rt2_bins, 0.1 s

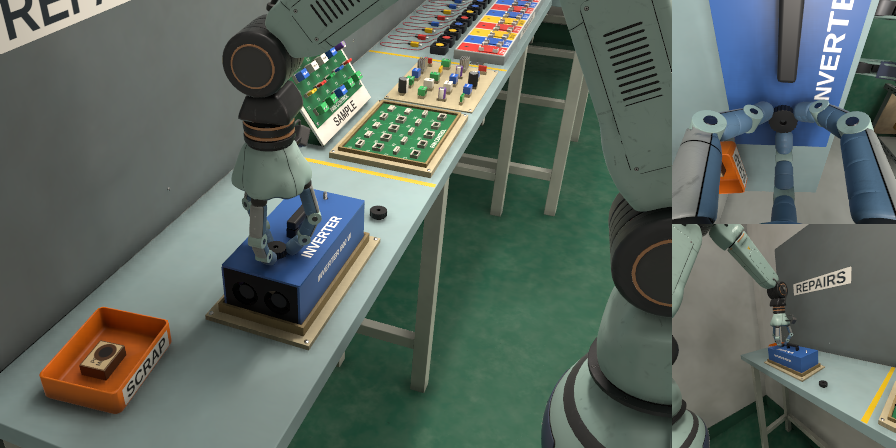R 406 45 97, -1 0 -100, -89 46 1, 23, tips 0 -20 146, 16 10 146, -17 10 146. Base. Camera 48 700 613, 33 -77 -54, -92 -39 0

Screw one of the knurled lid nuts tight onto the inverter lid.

0 128 128 127 128 128 128 243 128 128 128 128 128 128 128 128 128 128 128 128
